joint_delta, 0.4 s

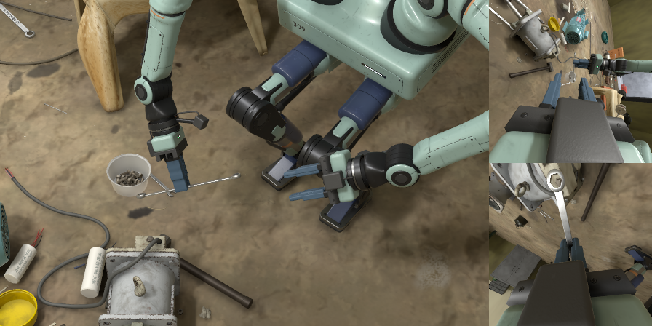R joints -1 65 -21 88 86 38 -35, 404 -101 287, 21 58 -79, -75 -42 -51, 10. L joints 68 59 50 120 65 14 -123, 330 142 426, 47 -74 -47, -31 -64 70, 36. Torso joints 7. Camera 1221 717 1671, -52 -41 -75, -66 75 5

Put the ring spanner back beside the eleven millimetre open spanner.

R486538422480415471428490 L499473483500492530518500
